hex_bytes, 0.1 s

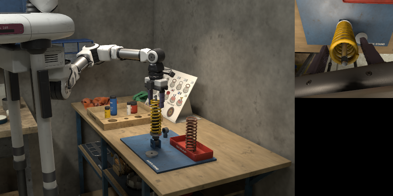R 41 444 1562, 1 100 1, 65 0 -76, 66. Camera 675, 0 26 97, 100 0 0

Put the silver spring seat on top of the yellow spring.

7D981F6FA8008008004DE
